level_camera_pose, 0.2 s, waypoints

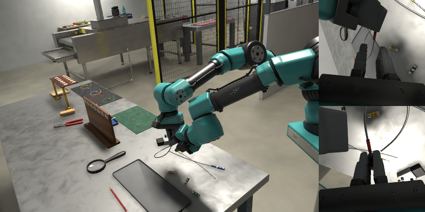R -3 548 849, 6 98 -20, -92 13 36, 9. L 5 532 781, -56 62 55, 64 75 -19, 20. Camera 673, -5 42 91, 99 11 0
R499637462506598480408513536009 L501633445444562555564575481020

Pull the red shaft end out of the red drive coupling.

R499637462506598480408513536000 L499636447445562556565574482020
